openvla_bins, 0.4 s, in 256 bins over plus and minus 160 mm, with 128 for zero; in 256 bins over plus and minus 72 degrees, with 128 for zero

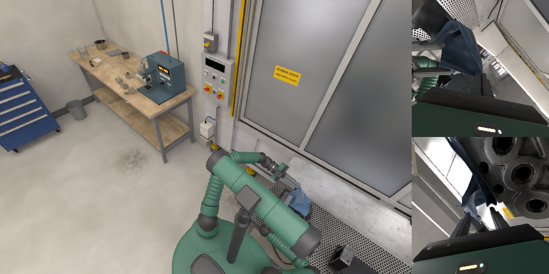R 503 358 1253, 52 -85 -8, 11 -3 99, 52. L 532 283 1195, 72 58 -39, 45 -81 -37, 2. Base. Camera 1442, -1 -69 -72

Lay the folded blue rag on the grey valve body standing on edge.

128 125 119 129 128 128 0 128 128 128 128 128 128 0 128 128 128
